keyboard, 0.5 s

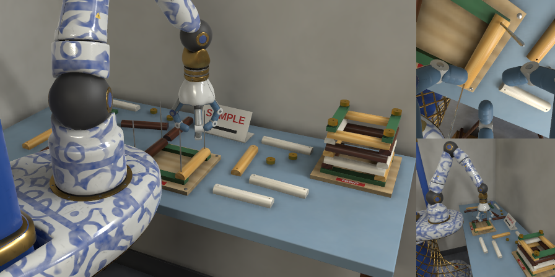R -29 546 1086, 0 100 2, 90 1 -43, 43, tips 0 -30 133, 25 14 132, -25 15 132. Base. Camera 1463, 0 46 89, 100 0 0

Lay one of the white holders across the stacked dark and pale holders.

> d75 r51 w49 q27 thumb 0 1 0 index 1 1 1 middle -1 0 0
